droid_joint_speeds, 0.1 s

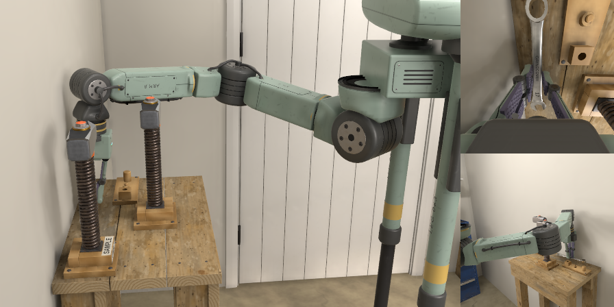R joints 48 97 -86 84 -85 92 -58, 813 -57 37, 6 0 -100, -99 -8 -6, 17. Torso joints 601. Base. Camera 538 1085 536, -3 -94 -33, -100 3 0

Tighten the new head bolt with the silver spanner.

[0.00, 0.00, 0.00, -0.02, 0.00, 0.00, -0.02, 1.00, 0.000, 0.000, 0.000, 0.00]
